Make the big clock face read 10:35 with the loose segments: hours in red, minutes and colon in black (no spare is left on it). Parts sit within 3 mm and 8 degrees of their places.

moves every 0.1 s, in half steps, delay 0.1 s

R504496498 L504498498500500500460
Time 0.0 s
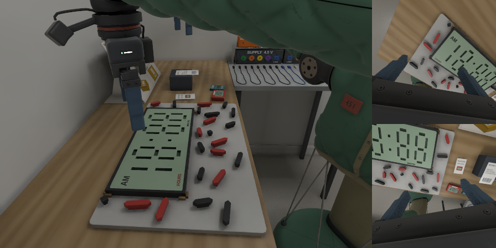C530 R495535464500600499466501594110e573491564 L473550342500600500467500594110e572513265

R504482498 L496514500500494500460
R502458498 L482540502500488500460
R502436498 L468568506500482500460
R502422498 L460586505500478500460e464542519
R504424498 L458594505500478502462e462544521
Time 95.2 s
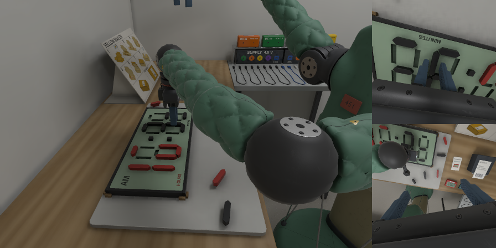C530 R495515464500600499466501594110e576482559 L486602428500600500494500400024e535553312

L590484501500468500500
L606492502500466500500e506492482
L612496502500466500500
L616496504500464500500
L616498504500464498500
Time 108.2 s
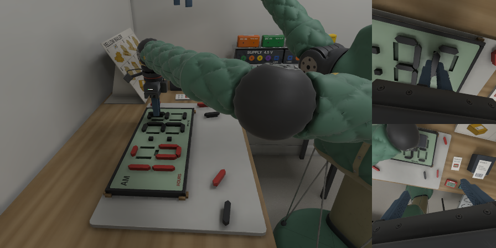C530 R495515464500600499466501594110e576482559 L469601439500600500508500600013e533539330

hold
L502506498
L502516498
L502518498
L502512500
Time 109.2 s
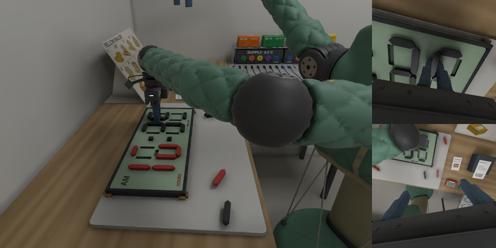C530 R495515464500600499466501594110e576482559 L469606439500600500508500600013e532542329

hold
L502498500500498500511
hold
hold
hold
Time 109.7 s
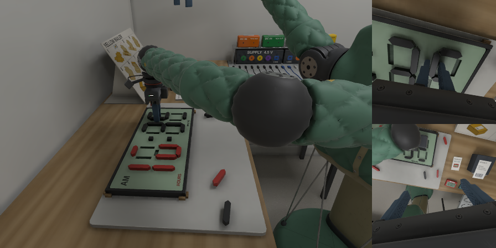C530 R495515464500600499466501594110e576482559 L469606439500600500507500600024e532542330

L502494498
L504480498e500494510
L508466498
L528464504500496502500
L554474511500492500500
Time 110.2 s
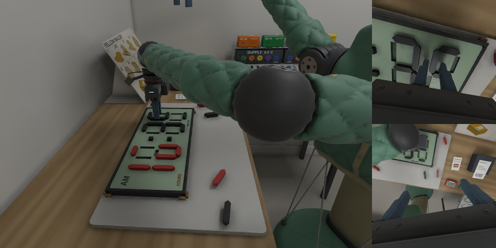C530 R495515464500600499466501594110e576482559 L470602439500600500507500600024e533540329

L576484515500488500500e504488494
L588490515500488500500e504488492
L596494517500488500500e504488494
L594496519500486500500e502492498
L596498519500486500500e502492500
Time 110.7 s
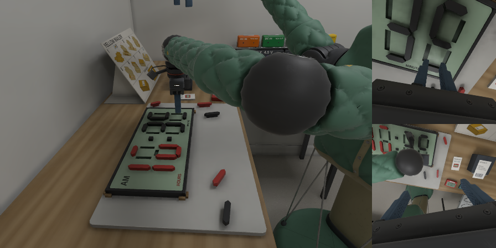C530 R495515464500600499466501594110e576482559 L491600444500600500497500600024e535534326

L596498519500488498500e500494506
L594498517500488498500e500496506
L592500517500488500500e500494510
L578514515500488500500e498502512
L558524511500490498500e494514512
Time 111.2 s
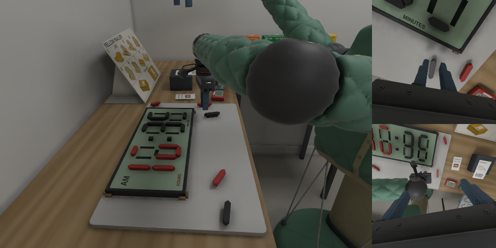C530 R495515464501600499466501594110e576482559 L515600449499600500485500599024e536530325

L532520504500494498500e494516510
hold
L504498500
hold
L502498500
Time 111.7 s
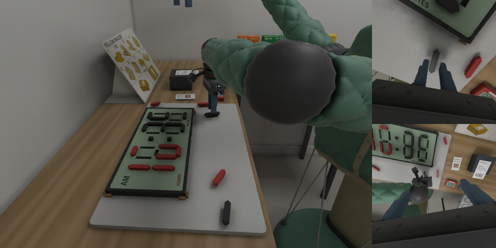C530 R495515464501600499466501594110e576482558 L521604450500600500481500598024e535530326

L502510498
L502522498
L502518498
L502508500500500500476
hold
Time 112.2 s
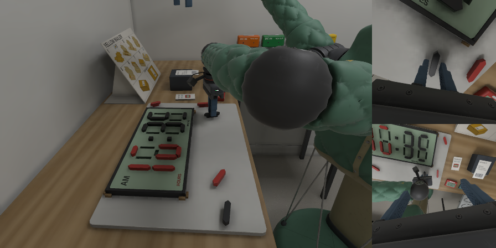C530 R495515464501600499466501594110e576482558 L520608450500600500481500598024e535533326

L502500500
L502500498
hold
hold
L502480498
L498460498
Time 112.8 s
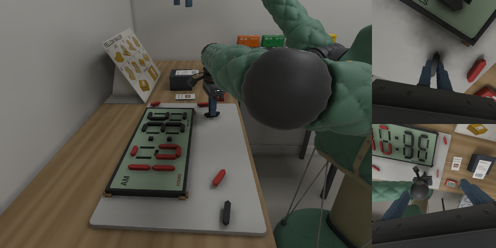C530 R495515464500600499466501594110e576482559 L520608450500600500481500598013e535533327

R504496498 L474448500500506500500
L448452499500514500500e500494510
L424470499500518500500e496508516
L412486501502518502500e492520520
L404496501502520502500e488530528
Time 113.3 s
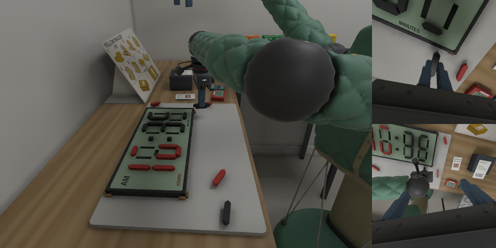C530 R495515464500600499466501594110e576482558 L508598450501600500491500600013e535530327

L406498499500520502500e488528532
L422506499500518502500e487530534
L442512499500516502500e490528528
L472508500500510502500
L492502498
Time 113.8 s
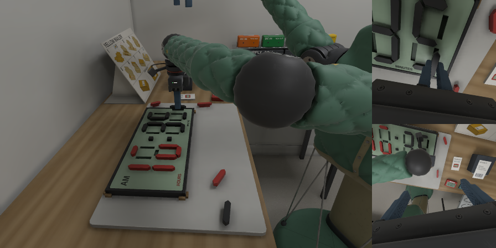C530 R495515464500600499466501594110e576482559 L487600451500600500507500600013e533536332

hold
hold
L502506500
L502516500
L502518500
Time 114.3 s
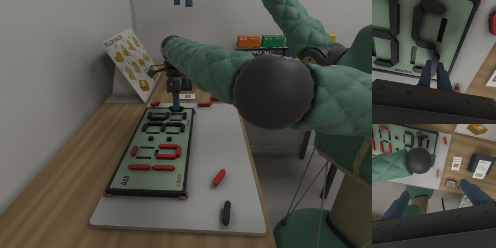C530 R495515464500600499466501594110e576482559 L487602451500600500508500600013e533537333

L504514500
L504510500
L502508498
L502504498
hold
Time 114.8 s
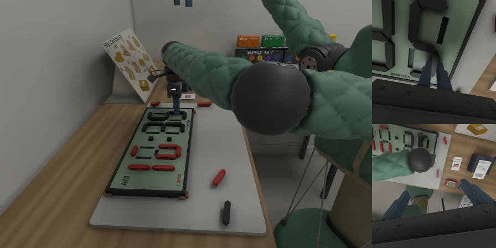C530 R495515464500600499466501594110e576482559 L487606450500600500508500600013e532539333

hold
L502498500500500500511
hold
hold
hold
L504488498
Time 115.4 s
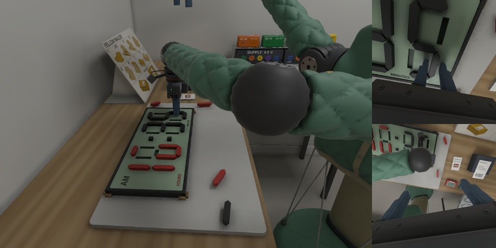C530 R495515464500600499466501594110e576482559 L487606451500600500507500600024e532540333

L504472498
L516466508500498500500
L536468527500494500500e502484524
L559480545500490500500e499486538
L575488557500488500500e499488544
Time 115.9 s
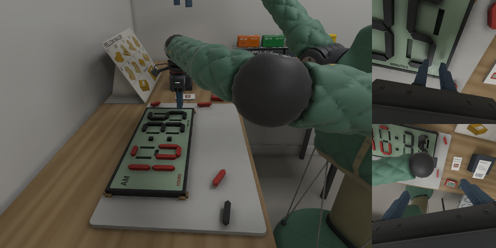C530 R495515464500600499466501594110e576482559 L491600454500600500505500600024e533536334

L583494563500488500500
L583496563500488500500
L577506557500490500500
L561522545500490500500
L540524529502492500500
